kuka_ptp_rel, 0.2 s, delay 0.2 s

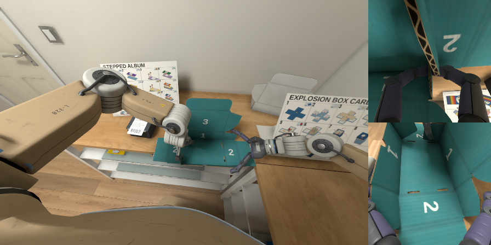R joints 54 46 -74 88 -42 18 121, 407 -138 49, 9 80 -59, 99 -2 12, 126, tips 0 -102 126, 0 102 129. L joints 85 3 -112 97 -71 -35 100, 414 89 23, 44 1 -90, -9 100 -3, 0, tips 0 9 129, 0 -5 130. Torso joints 509. Base. Head 12 50. Camera 94 13 574, 63 13 -77, 21 -98 0

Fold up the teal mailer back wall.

R: PTP_REL {A1 1.76, A2 -0.44, A3 -0.64, A4 0.17, A5 -2.07, A6 -0.19, A7 0.36}
R: SET_thumb({thumb_x 0.0, thumb_y 5.1, thumb_z 3.3})
R: SET_index({index_x 0.0, index_y 7.1, index_z -3.6})
L: PTP_REL {A1 -0.06, A2 -0.09, A3 -0.03, A4 0.06, A5 -0.10, A6 -0.12, A7 0.18}
